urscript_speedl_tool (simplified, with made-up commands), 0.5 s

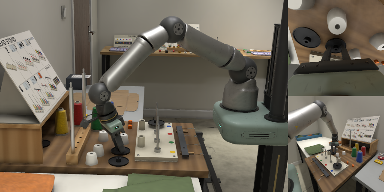R -76 533 1217, 30 94 16, -46 0 89, 31. Camera 1353, 1 27 96, 100 -2 0

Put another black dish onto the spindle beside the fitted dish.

speedl(in_tool([-0.019, 0.000, -0.039, 0.00, 0.00, 0.00]), a=5)
rq_move(230)
